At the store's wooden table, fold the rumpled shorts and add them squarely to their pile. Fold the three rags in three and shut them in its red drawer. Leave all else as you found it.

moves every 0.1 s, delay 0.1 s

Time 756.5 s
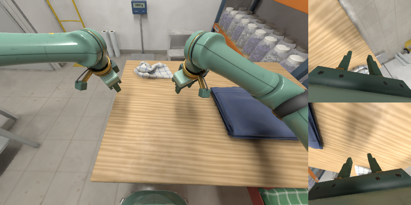C552 R531587338501594534414518453046e594560294 L458586343500593536437472572046e394525290 E500552

R504504536503484495500e485516501 L500502546505506502500
R503504535503485495500e484513501 L501502545505506502500
R504505532504485496500 L502504540506505500500
R504507528505484498500 L503504535507504499500
R504508527505484500500 L504505533507505498500
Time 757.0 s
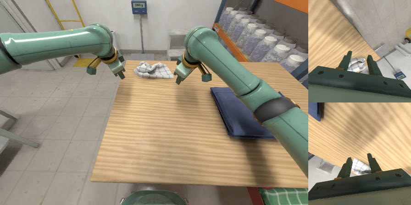C552 R533590358497592538435528429046e585569294 L460589368502589545445464575046e403532297 E500552

R505509527504485500500 L505505534507505498500
R504508527504485500500 L505505534507504498500
R504508526505484500500 L504505533507504498500
R505508526505484500500 L504505533507505498500
R504507524504486501500 L504504531507505498500
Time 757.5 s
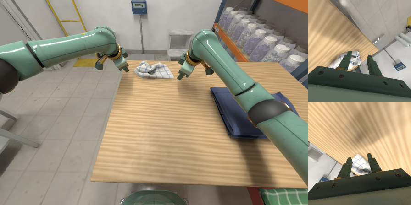C552 R535595372487590541456532416046e583571294 L462592385509584553450458576046e410538300 E500552

R502503515503491501500 L502502519
L501500506
L500499500
L500499499501500500500
R500500500
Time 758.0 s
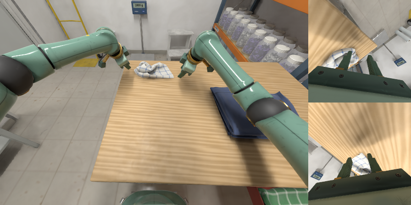C552 R536597377481589542465534413046e582570295 L463593392512581557452455575046e415542301 E500552

hold
R500499500500499499500
R498500500501495495500
R497501501503490490500
R496501502503488488500
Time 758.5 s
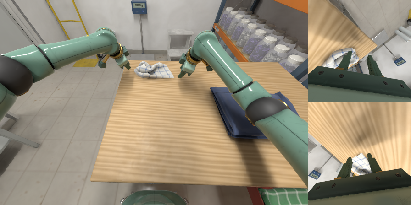C552 R536597377484589542472537411046e581570295 L463593392512581557452454575046e414542301 E500552

R496500502503488488503
R496501502503487488500
R496501502503487488500
R497500503503488488500
R497500502503488488500
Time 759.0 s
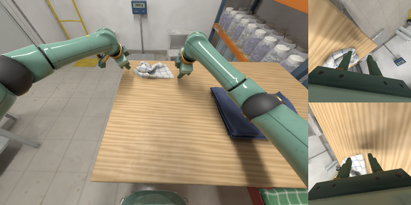C552 R534598379494589545503545411049e578568297 L463593392512581557452454575046e414542301 E500552

R496501502503488488500
R496501502503488488500
R496500503503487488500
R496500503503488488500
R496502502501489488500
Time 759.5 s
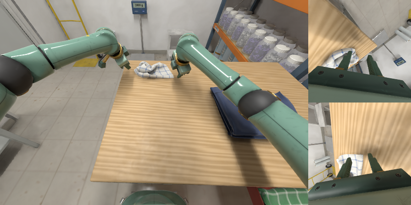C552 R532599381504587549535545418049e575566298 L463593392512581557452454575046e415542301 E500552

R496503502499489489500
R496503503498489488500
R497503503497490488500
R496504502497490488500
R496503503498489489500
